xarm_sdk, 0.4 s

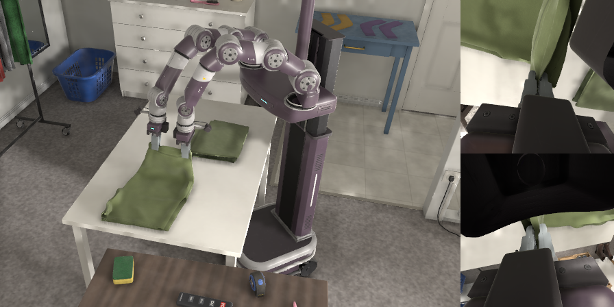R 580 -54 167, 10 1 -99, 64 76 7, 11. L 486 35 156, 1 -1 -100, -64 -77 0, 8. Base. Camera 1057 1440 1264, -39 -71 -59, -89 46 3
right.set_servo_cartesian([580.3, -53.5, 167.5, 175.8, 4.1, 139.7])
right.set_gripper_position(96)
left.set_servo_cartesian([485.8, 35.1, 155.9, 179.9, -0.7, -39.7])
left.set_gripper_position(74)
base.move(0.0, 0.0, 0.0)

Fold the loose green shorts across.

right.set_servo_cartesian([597.6, -31.9, 195.8, 174.1, 5.2, 139.5])
right.set_gripper_position(58)
left.set_servo_cartesian([501.8, 55.5, 180.9, 180.0, -0.5, -39.7])
left.set_gripper_position(47)
base.move(0.1, 0.2, 0.0)
